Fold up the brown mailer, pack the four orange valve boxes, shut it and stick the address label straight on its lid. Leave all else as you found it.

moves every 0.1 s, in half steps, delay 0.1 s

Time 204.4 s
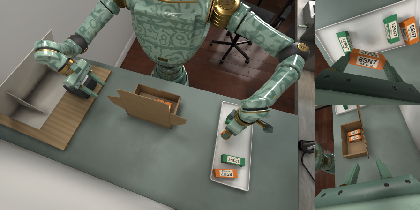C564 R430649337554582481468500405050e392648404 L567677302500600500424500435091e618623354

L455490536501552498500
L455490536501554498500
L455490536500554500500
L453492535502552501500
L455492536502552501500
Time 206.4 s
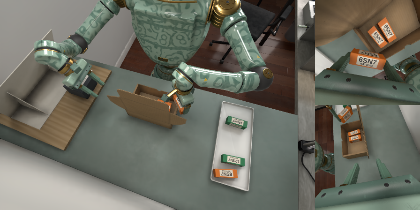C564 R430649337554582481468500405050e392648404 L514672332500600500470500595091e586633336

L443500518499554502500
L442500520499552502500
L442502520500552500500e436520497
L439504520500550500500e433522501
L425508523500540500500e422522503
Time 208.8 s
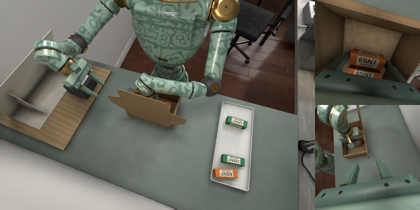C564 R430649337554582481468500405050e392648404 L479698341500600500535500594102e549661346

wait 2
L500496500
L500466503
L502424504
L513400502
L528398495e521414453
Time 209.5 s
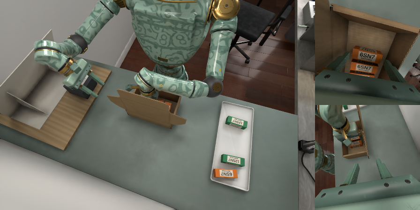C564 R430649337554582481468500405050e392648404 L479688342499600500535500594102e549655342

L560422484e557424462
L594454471
L617480463
L624492460501500498508
L617494463500492500500e615498518
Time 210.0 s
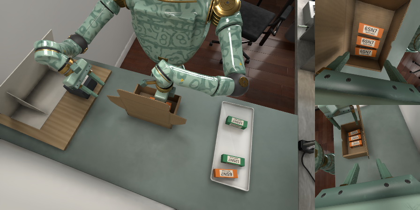C564 R430649337554582481468500405050e393648404 L500674335499600500535501594103e567640334

L609494467499484502500e606500526
L598496472498470503500e597496532
L590496473497458505500e589490536
L580496473497450505500e578490536
L570498466495448507500
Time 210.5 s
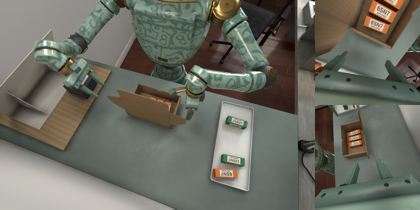C564 R430649337554582481468500405050e392648404 L527673326496600497511503599110e595639341

L561500455495448507500
L555500443495450507500
L546500435495450507500
L539502425494450505500
L535504417493448507500
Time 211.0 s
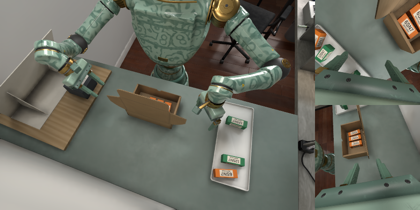C564 R430649337554582481468500405050e392648404 L541673312493599491463506593110e608636349

L530504416494450508500
L530504416494450508500
L529502418493450507500e480512491
L527504416493450507500
L527504416493450507500
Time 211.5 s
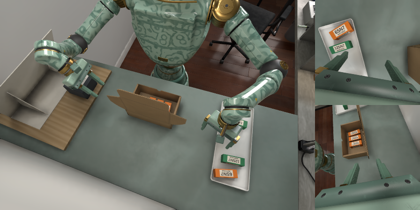C564 R430649337554582481468500405050e392648404 L549675290492598483425506566110e606637348

L529504418493448507500
L529502418493448507500
L529504418493450507500
L526506418493450507500
L523526430494458505500
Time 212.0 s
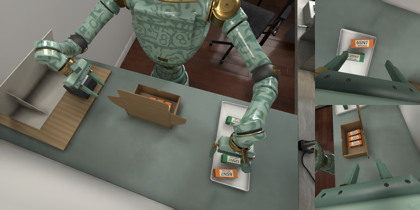C564 R430649337554582481468500405050e392648404 L557676270496597476404503529110e597638343

L518552447495468504500
L510550468496480502500
L504522488
hold
L499498502
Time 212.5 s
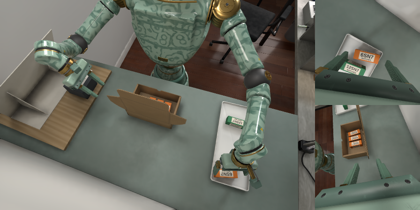C564 R430649337554582481468500405050e392648404 L561685257499596473400500503110e589640339

hold
L499518502
L499544504
L499558504
L500556503
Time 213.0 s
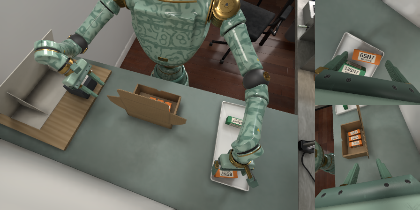C564 R430649337554582481468500405050e392648404 L561691258499596473400500504110e589642340

L500538500
hold
L499500502
L500498503500500500497
hold
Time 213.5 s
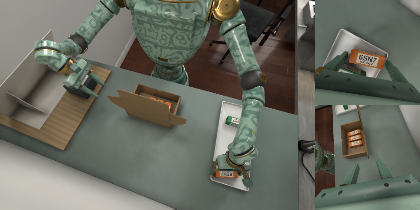C564 R430649337554582481468500405050e392648404 L561698258499596472400500504110e588645341

L500498500500500500497
hold
L500498500500500500497
hold
L500498503500500500497
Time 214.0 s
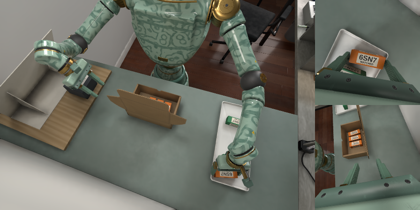C564 R430649337554582481468500405050e392648404 L561698258499596473400500504101e588645341

hold
L502498501500500500497
hold
L500500500500500500497
hold
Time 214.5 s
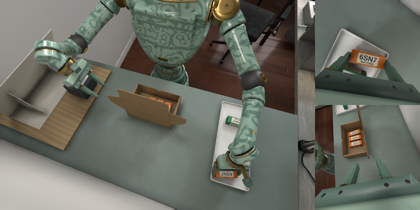C564 R430649337554582481468500405050e392648404 L561698258499596473400500504092e588645341

L499500502500500500497
hold
hold
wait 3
L499448502
L497400508500502500500
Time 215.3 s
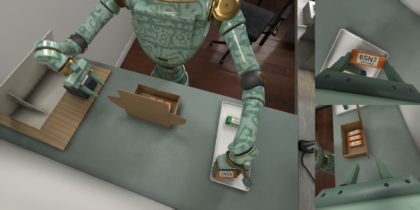C564 R430649337554582481468500405050e392648404 L561698258499596473400500503091e588645341

L490392527500512500500
L482420553500526500500
L473450576500540500500
L468472593500548500500
L464484602502550501500
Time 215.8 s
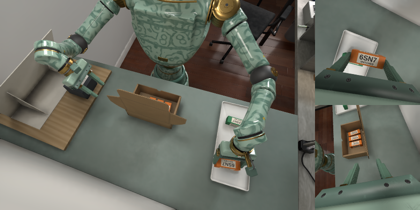C564 R430649337554582481468500405050e392648404 L557677268495596472402500521091e598640343

L463488604503552500500
L462488605503552500500
L462488605503552500500
L462488605502552501500
L462490603502552501500
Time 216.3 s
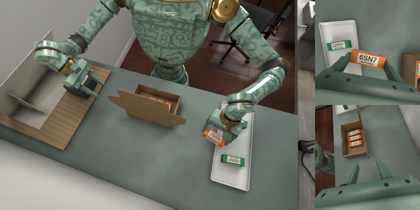C564 R430649337554582481468500405050e392648404 L547673295483596478422501562091e611638352

L456490601503554500500
L448492593503554500500
L438494581502552501500
L429494570502552501500
L417496559503552500500
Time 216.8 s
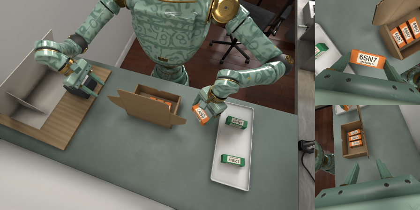C564 R430649337554582481468500405050e392648404 L535671319475596488459501591091e613638354

L408500550501552498500
L402502541500550500500
L399500539502550501500e404528459
L400500537502552501500
L399502536500550500500
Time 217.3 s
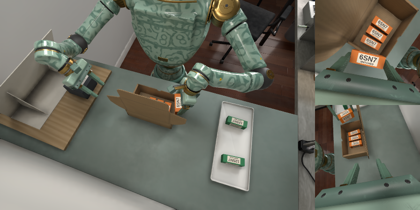C564 R430649337554582481468500405050e392648404 L513671331473596500501500600091e592644343

L396504536499538502500
L392508539499524502500e389516487
L387512538e386520498
L391522536499502502500e393520510
L412552528e418540525
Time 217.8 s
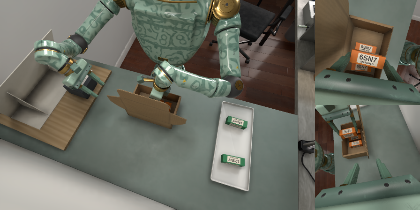C564 R430649337554582481468500405050e392648404 L482673342475596510535500594091e563648337

L440582516e449562540
L469592505e480566542
L491582499e499556539
L502562497e508542530
L504546498
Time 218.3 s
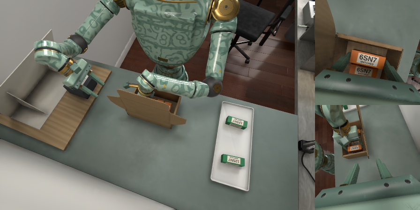C564 R430649337554582481468500405050e392648404 L468690346475596510536500593091e551661346

L503524500500500500500
hold
hold
L502504501500498500511
L502506501
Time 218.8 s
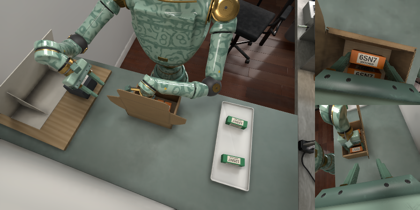C564 R430649337554582481468500405050e392648404 L468697345474596510536500593091e551664348

hold
L500494500
L502456501
L503416502
L510398503
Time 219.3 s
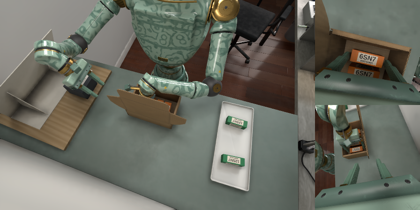C564 R430649337554582481468500405050e392648404 L468692346474596510535500594102e552663347

L521398498501500498497
L547412489499500492500e524428459
L570426481495500487500e541428463
L586438475494500484497
L593448473496500482500
